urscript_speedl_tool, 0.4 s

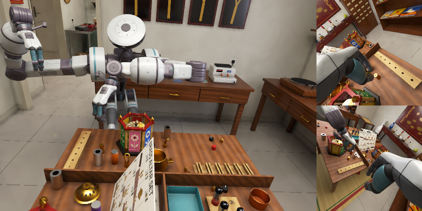R -584 322 998, 0 100 0, 58 0 -81, 24, tips 21 35 153, 30 80 155, 6 81 154. L -248 535 898, 0 100 0, 24 0 97, 8, tips 23 -45 154, 30 -73 153, 6 -73 152. Base. Camera 1475, 4 44 90, 100 -8 0

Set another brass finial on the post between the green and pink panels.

speedl(in_tool([0.000, 0.000, 0.000, 0.00, 0.00, 0.00]), a=5) # right
rq_move(203) # right
set_thumb([0.000, 0.000, 0.000]) # right
set_index([0.000, 0.000, 0.000]) # right
set_middle([0.000, 0.000, 0.000]) # right
speedl(in_tool([-0.236, -0.010, -0.080, 0.01, 0.00, 0.01]), a=5) # left
rq_move(255) # left
set_thumb([0.000, 0.000, 0.000]) # left
set_index([0.000, 0.000, 0.000]) # left
set_middle([0.000, 0.000, 0.000]) # left
set_base([0.000, 0.000, 0.000])
